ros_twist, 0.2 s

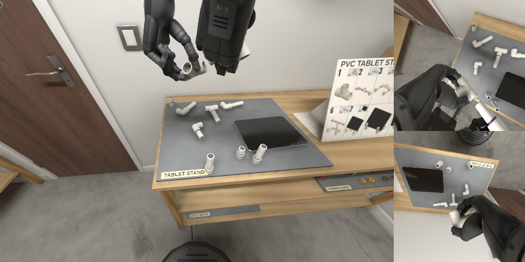R 486 -83 339, 88 -36 -31, -23 26 -94, 35, tips 15 21 124, 23 72 125, 7 71 125, -10 43 56, -22 42 51. L 497 24 286, -22 -59 -78, -35 -70 63, 29, tips 16 -20 125, 24 -68 125, 6 -62 123, -10 -42 57, -22 -41 51. Base. Head 0 35. Camera 169 0 409, 71 0 -71, 0 -100 0

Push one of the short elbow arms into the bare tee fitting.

right_twist: {linear: {x: -0.005, y: 0.001, z: -0.007}, angular: {x: 0.04, y: 0.00, z: -0.08}}
right_gripper: {position: 0.021}
right_thumb: {thumb_x: 0.000, thumb_y: 0.000, thumb_z: 0.000}
right_index: {index_x: 0.000, index_y: 0.000, index_z: 0.000}
right_middle: {middle_x: 0.000, middle_y: 0.000, middle_z: 0.000}
right_ring: {ring_x: 0.000, ring_y: 0.000, ring_z: 0.000}
right_little: {little_x: 0.000, little_y: 0.000, little_z: 0.000}
left_twist: {linear: {x: 0.000, y: 0.000, z: 0.000}, angular: {x: 0.00, y: 0.00, z: 0.00}}
left_gripper: {position: 0.014}
left_thumb: {thumb_x: 0.000, thumb_y: 0.000, thumb_z: 0.000}
left_index: {index_x: 0.000, index_y: 0.000, index_z: 0.000}
left_middle: {middle_x: 0.000, middle_y: 0.000, middle_z: 0.000}
left_ring: {ring_x: 0.000, ring_y: 0.000, ring_z: 0.000}
left_little: {little_x: 0.000, little_y: 0.000, little_z: 0.000}
cmd_vel: {linear: {x: 0.000, y: 0.000}, angular: {z: 0.00}}
head: {pan: 0.00, tilt: 0.00}
